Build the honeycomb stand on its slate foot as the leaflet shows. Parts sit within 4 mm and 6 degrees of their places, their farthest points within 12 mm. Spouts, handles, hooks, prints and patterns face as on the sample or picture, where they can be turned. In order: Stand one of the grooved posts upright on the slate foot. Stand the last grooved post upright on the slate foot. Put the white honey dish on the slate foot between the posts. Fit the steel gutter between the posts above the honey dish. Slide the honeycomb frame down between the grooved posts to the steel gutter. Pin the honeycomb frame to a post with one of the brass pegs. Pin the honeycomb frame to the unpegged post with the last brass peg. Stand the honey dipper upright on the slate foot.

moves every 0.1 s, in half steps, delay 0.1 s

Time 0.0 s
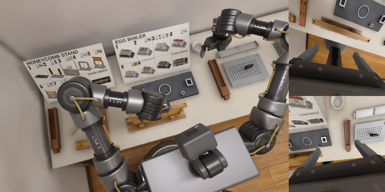C571 R574756391500600500594500534110e624671356 L500747307500600500594500534110e439665306

hold
R500496500 L500496500
R500486500e500486500 L500486500e500486500
R500472500e500470500 L500472500e500472500
R499458498e500458500 L500458500e500458500
R499448498e499454498 L501450497e501452497
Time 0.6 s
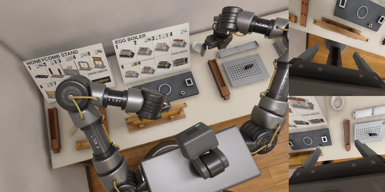C571 R574750391500600500594500534110e623666356 L500742308500600500594500534110e439659305

R500444500e501452497 L501446497e500450496
R500452500e499454498 L500452500e499454498
R500456500e500456500 L498456501e500456500
R500460500e500458500 L500458500e501458502
R500458500e500458500 L500458500e500458500
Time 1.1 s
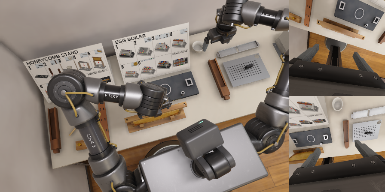C571 R574738391500600500594500534110e623654356 L500729308500600500594500535110e439647305

R502458499e500458500 L500458500e500458500
R501456497e500458500 L499458498e500458500
R500456500e500458500 L499456498e500458500
R500458500e500458500 L500458500e501458502
R500458500e500458500 L500458500e501456502
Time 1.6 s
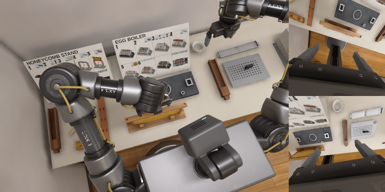C571 R574726391500600500594500534110e623642356 L500718308500600500594500534110e439636305

R500462500e501460502 L500462500e502460503
R500472500e500464504 L500472500e501466506
R499486498 L500486500e501482506
L500496500
hold
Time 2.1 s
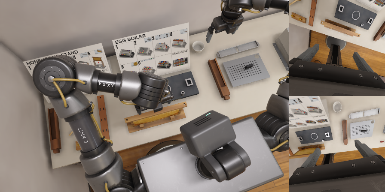C571 R574721391500600500594500534110e623636356 L500712307500600500594500534110e439630306

L500498500
R500498500
hold
B500500494
B500500481
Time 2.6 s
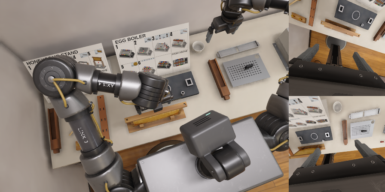C571 R575720391500600500594500534110e624636356 L500712308500600500594500534110e439629306

R503500501 B500500465
B500500450
R509500499 L507498500 B500500438
B500500430
B500500426
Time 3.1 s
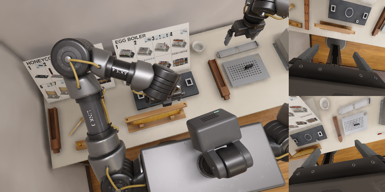C571 R602721382500600500599500516110e644636339 L513712314500600500599500517110e453629323

L499500498 B500500425
B500500429
B500500437
B500500446
B500500461
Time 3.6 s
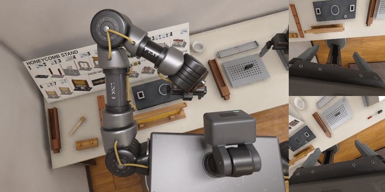C571 R635721363500600500600500492110e665636311 L532712318500600500600500492110e476629342

B500500475
R494498501
R492498502 L494500501
hold
hold
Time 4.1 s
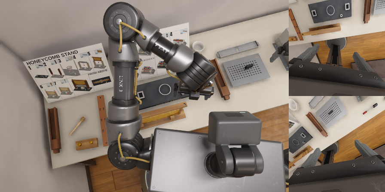C571 R639720359500600500599500488110e668636305 L535712318500600500599500488110e480629344

hold
hold
R482502504504486502500 L502500503497486499462e491494496
R456506508506470506500 L502502508495468496500e480490494
R426524510511454510500 L503504512491450494500e472500501
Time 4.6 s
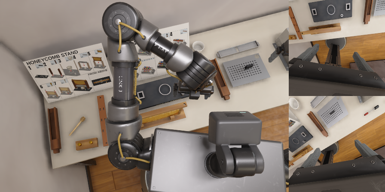C571 R636721359498600502600502498110e667636306 L536712319501600498600499499098e478629344

R406546511516446514500 L503504512488438491500e467514508
R394568507520442518500 L506502510483426492500
R392578503524442520500 L509502506482420494500
R387584496529444524500e513566525 L507504503481416495500
R386580490535446526500 L503504501482416497500
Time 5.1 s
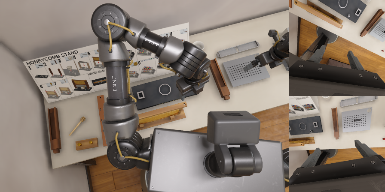C571 R609738361479597515587512547110e668647313 L537713321511599488580498560072e470634347

R386572483541450529500 L496504500480416498500
R389558479544456529500 L490506504479416501500
R408540479543468528500 L485512507478418502500e454526505
R428524483539478525500 L479516508479418504500
R452508487532488518500 L470518512477418505500
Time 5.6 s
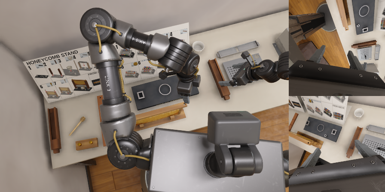C571 R584751357450579535563505577110e673670315 L534716323522596483518514598072e459641349

R468500489523492511500e514540492 L462522514475416506500
R481496495513496506500e505520497 L452526518475416508500
Re502508499 L444530520476416510500
R497500499501500502500 L439534526476418510500
L433538529474418511500
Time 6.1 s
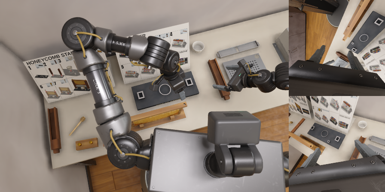C571 R579751356445572542560500580110e675675314 L522723328529594481446532578072e440651347

L424544533472418512500
L418548534473420514500e416542462
R500500500 L410552537474418516500e419540456
L406552539474420516500e424540453
L402556539475420517500
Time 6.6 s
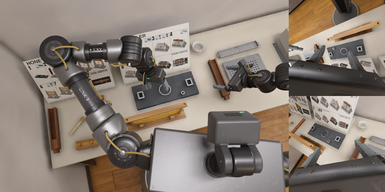C571 R579751355444572542560500580110e675675314 L500735337532593480407534512072e418664337

L396560538474420518500
L394564534475420520500
L390566535473420521500
L391564532476422522500
L387564527476422522500e465524458
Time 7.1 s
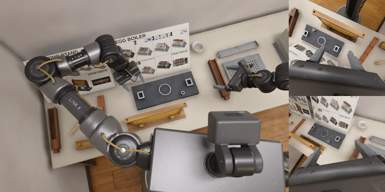C571 R579751355444572542560500580110e675675314 L472752346530593480421512440072e404674324

L387564522477422524500e471522464
L387562518477424524500e477522470
L382564511476424526500e483524475
L382564507479424527500e484520477
L381562501480424529500
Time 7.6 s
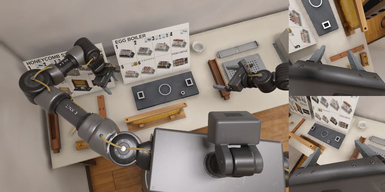C571 R580751355444572542560500580110e675675314 L442769350523595478479483404072e398680316

L381558493480426529500
L381556486479426531500
L380554480482426532500
L380554473482426532500
L380550466483428534500
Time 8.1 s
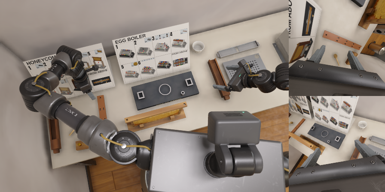C571 R580751355444572542560500580110e675675314 L411783346514596474549470418072e395686312

L381546456483428537500
L384542449484428538500e501518497
L386540441485428540500
L390534436487430541500
L396530426487434541500
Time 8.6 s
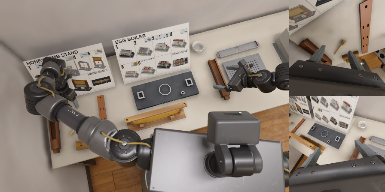C571 R580751356444572542560500580110e675675314 L380794332502594465595487471072e395692311

L403524419487436541500
L419518421490444537500
L435512429494456532500
L453508447496468524500
L469504461497476518500
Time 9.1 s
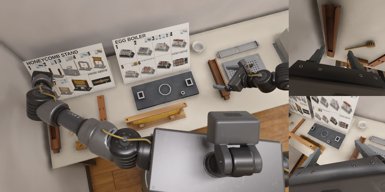C571 R579751355444572542560500580110e675675314 L361799313492590456597516516072e394697306

L483502480497488511500
hold
L500500500500500500500
hold
L500504500
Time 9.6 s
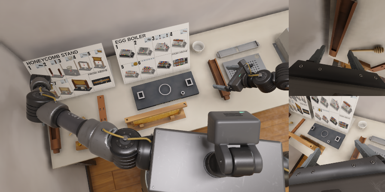C571 R580751356444572542560500580110e675675314 L358799311491589455595521522072e393698305

L497524499
L492546498
L487564498
L485570498
L489560497
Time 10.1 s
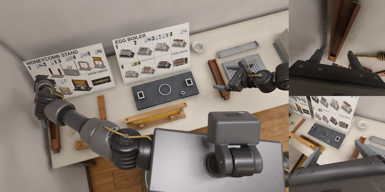C571 R579751356445572542560500580110e675675314 L356811310491589455595521522072e400711311

L492540498
L496520500
hold
L500500500
hold
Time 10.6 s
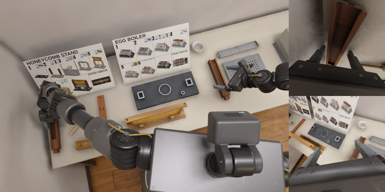C571 R580751355444572542560500580110e675675314 L355817310491589455595521522072e405719313

L500500500500500500460
L500500500500500500460
L500500500500500500460
L500498500500500500460
L502498499500500500460
L500500500500500500490
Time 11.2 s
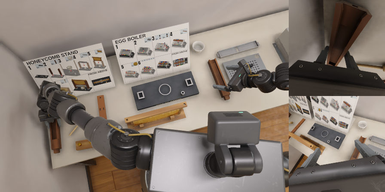C571 R580751355444572542560500580110e675675314 L355817310491589455595521522043e405719313

L499498498500500500490
L504480500500500500490
L510456501500500500490
L519426512
L534410524503502501500
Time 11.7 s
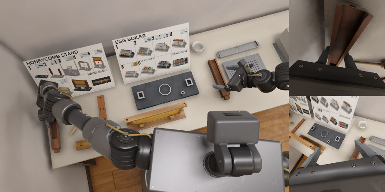C571 R579751356445572542560500580110e675675314 L356811310491589455595521521044e398707310

L556412541506508501500
L573424554510514501500
L586436567517518501500
L591444568522522501500
L598452569526530500500
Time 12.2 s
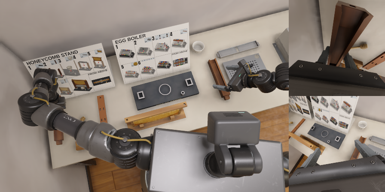C571 R579751356444572542560500580110e675675314 L372791323485593466597521513044e389690299

L603458568529534498500e489474479
L606462566531534497500e493480485
L611466566530536496500e497486495
L610468561531536493500e501492502
L615470561530536491500
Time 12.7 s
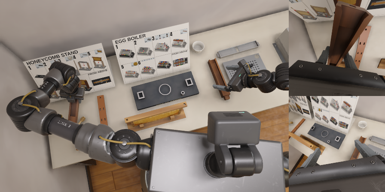C571 R579751355444572542560500580110e675675314 L399781340480598497597520489044e388685296

L616472555531536490500
L620474553530536488500
L623474551528536485500
L624476548527536483500
L627476546526536482500
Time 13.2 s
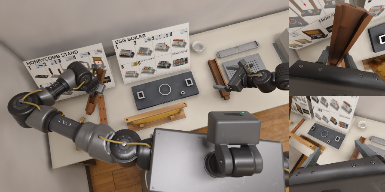C571 R579751355445572542560500580110e675675314 L430774355494596529591516463044e389686300

L628478544525536480500
L630478540524536478500e514508531
L632480536524536478500e516512534
L633478533523536476500e516516534
L634482531521538473500e521522534
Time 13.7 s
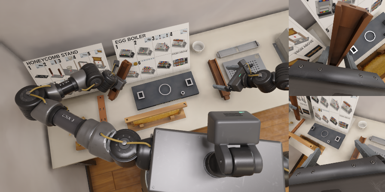C571 R579751355445572542560500580110e675675314 L463769365523586546578512439044e394689309

L634482528520538471500
L632482524517536471500
L632484520514536470500
L635484518514536470500
L636486515513536468500
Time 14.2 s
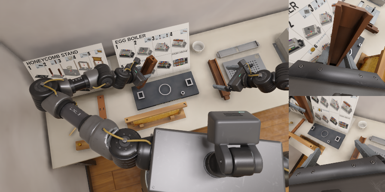C571 R579751355445572542560500580110e675675314 L497764371558568545557506418044e402698320

L634486512510536470500e558542556
L632490508507532472500e567540560
L634492507506528475500e578542562
L630498505504522479500e582544557
L621500503502518485500e582542550
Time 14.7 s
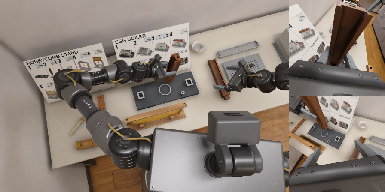C571 R579751356445572542560500580110e675675314 L532762374583548530533501406044e420709334

L608508500501512490500e580538542
L584518500501506494500e567534529
L551530499e546530514
L521532499e525524503
L502522499
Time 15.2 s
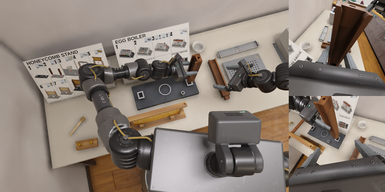C571 R580751356444572542560500580110e675675314 L554766374587542524526500403044e435718341

hold
hold
hold
L500500500
L500502500
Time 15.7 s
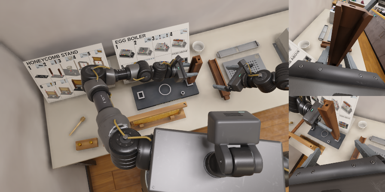C571 R580751356444572542560500580110e675675314 L554768374587542524526500403044e435718341

L498506501499502498500
L498508501
L500510500
L501512497
L499512498
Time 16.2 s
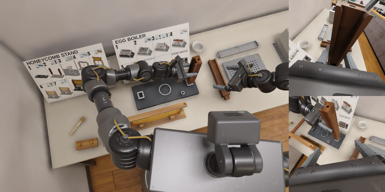C571 R580751356444572542560500580110e675675314 L554770374588542523525500403044e436720340

L499512498
L500510500
L500514500
L500518500
L500520500
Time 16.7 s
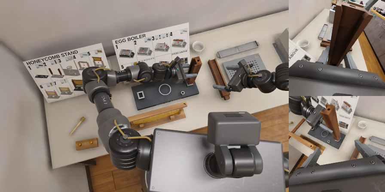C571 R579751355445572542560500580110e675675314 L553772374588541523525500403044e436721340

L500524500
L500526500
L500530500
L500498500
L500494500499500503500
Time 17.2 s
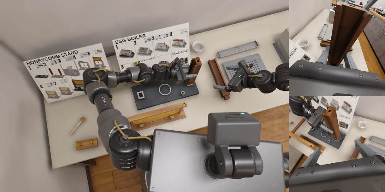C571 R579751355445572542560500580110e675676314 L553774374588541523525500403044e436722339

L501492502500500500500
hold
hold
hold
L501504497503500501500
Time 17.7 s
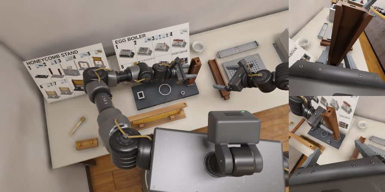C571 R580751356444572542560500580110e675675314 L553774374588542523525499403044e436722340

L500514496504500500500
L498526497
L498536497
L497538499
L498530501
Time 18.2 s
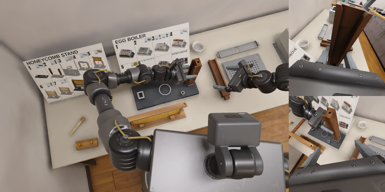C571 R579751355445572542560500580110e675675314 L554775373589540524525501403044e437724338

L497512502
L497500499
L497498499
hold
hold
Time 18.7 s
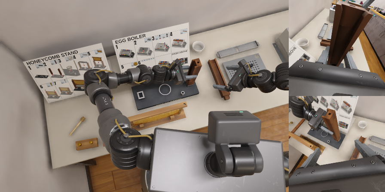C571 R580751356444572542560500580110e675675314 L554776374588541523525501403044e437724339

hold
L499498498500500500500
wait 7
L499498498500500500510
hold
L499500498
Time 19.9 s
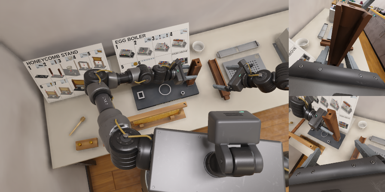C571 R580751355444572542560500580110e675675314 L554775374588541523525501403054e437724339

hold
L500502500500500500520
R514504501496502498500 L486496497501500502500
R535510500489506493500 L466484490
R563524492478512488500 L441470477499502503500
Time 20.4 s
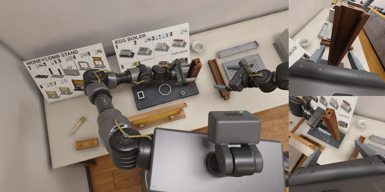C571 R583752356447575540562502579110e676674313 L551774373588542523525501403074e433722338

R583538479472516485500 L426458463498504504500
R599550467466518483500e521482473 L439456439497516514500
R609556459461520482500e523488472 L471460410496534528500e474424516
R614558449459524483500e528510466 L496466394495546538500e513412544
R617560442459526483500 L508472394498552543500e545406562
